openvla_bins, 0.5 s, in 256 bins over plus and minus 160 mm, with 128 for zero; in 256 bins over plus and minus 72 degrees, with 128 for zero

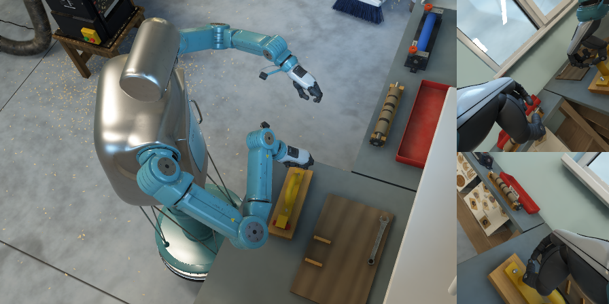R 234 51 1556, 16 49 86, 98 4 -21, 2, tips 18 34 106, 19 58 108, 6 45 64. L 288 -175 1595, 42 67 61, -61 -29 74, 12, tips 18 -28 106, 18 -66 108, 6 -44 75. Base. Camera 1473, -16 -51 -84

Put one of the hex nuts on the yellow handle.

132 145 159 128 127 129 0 128 128 128 128 128 128 128 128 128 128 128 128 128 128 128 32 128 128 128 128 128 128 128 128 128 128 128 128
